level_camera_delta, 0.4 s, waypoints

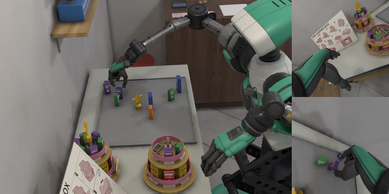R -180 925 1450, 0 100 0, -95 0 30, 20, tips 15 22 125, 15 72 126, 6 44 74, -10 40 66, -22 39 60. L 178 749 740, 0 100 0, 99 0 14, 96, tips 15 12 123, 21 -106 124, 4 -106 125, -13 -107 122, -28 -104 102. Base. Camera 1009, -3 57 82, 100 6 0

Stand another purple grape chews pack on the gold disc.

R500518500500500500499t500500500i500500500m500500499r500500500l500500500 L500500500 B500500500
